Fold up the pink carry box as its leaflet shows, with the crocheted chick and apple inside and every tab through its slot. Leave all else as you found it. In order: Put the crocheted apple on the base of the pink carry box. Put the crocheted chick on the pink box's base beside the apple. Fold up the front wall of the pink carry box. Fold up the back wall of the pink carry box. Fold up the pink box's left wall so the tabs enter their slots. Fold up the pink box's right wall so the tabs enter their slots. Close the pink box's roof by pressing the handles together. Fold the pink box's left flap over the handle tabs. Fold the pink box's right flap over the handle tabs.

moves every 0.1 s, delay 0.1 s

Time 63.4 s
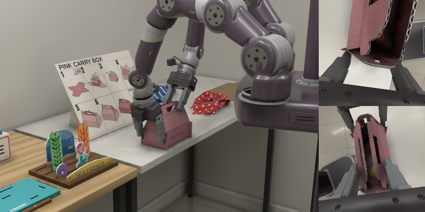C516 R516616634466582454419500559041e549501653 L497632610516596523581501442079e515518574

R500505500501500500490
R500504500501500500490
R499503500500500500490
R499502500500500500490
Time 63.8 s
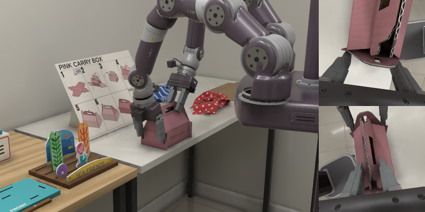C516 R516617634466582454419500559032e549502653 L497632610515596523581501442079e515518574

R499502500500500500490
R499501500500500500490
hold
R500500499
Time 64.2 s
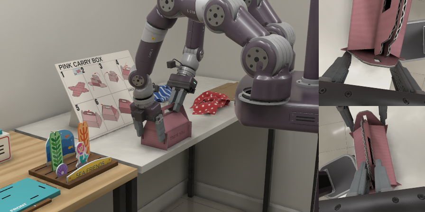C516 R516617634466582453419500559016e549502653 L497633610515596523581501442078e515518574

hold
hold
R500500500
R499500501500500500492
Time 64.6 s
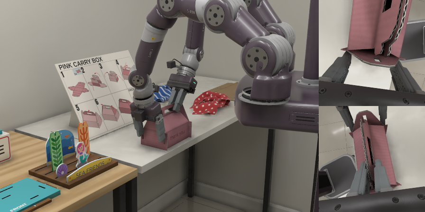C516 R516617634466582453419500559015e549502653 L497633610515596523581501442078e515518574

R499501501500500500492
R499501501501500500492
R500502500501500500495
R500502500500500500495 L502503499500499499500
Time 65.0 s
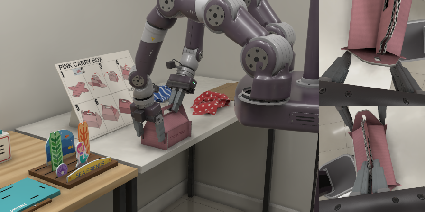C516 R516618635466582453419500558009e548503654 L496633610515596523581501442078e515518574

R500502499500500500495 L500497497502498497500
L499488495506498495500
L498476494510499493500
L499470495512500492460
